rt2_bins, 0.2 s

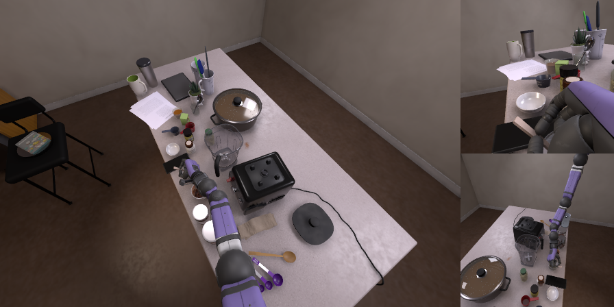R 692 84 62, 35 65 -68, 93 -34 16, 0, tips 18 38 103, 19 56 104, 7 32 73, -8 29 66, -17 31 58. Base. Camera 263 -24 841, 47 -18 -86, -36 -93 0

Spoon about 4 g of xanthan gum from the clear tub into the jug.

0 126 128 126 108 127 132 254 128 128 128 128 128 128 128 128 128 128 128 128 128 128 128 128 128 128
